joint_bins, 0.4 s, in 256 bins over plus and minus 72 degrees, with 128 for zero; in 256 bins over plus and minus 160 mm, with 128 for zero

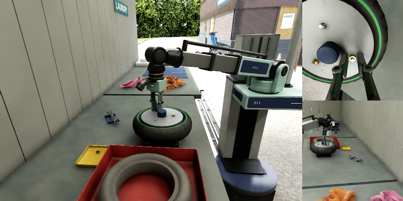R joints 58 100 140 140 0 -100 -23, 438 -616 124, 0 0 -100, -58 -82 0, 19. Torso joints 528. Base. Camera 1134 -547 429, -93 -13 -36, -12 99 -3

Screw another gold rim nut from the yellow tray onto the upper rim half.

128 128 128 128 128 128 64 51 128 128 128 128
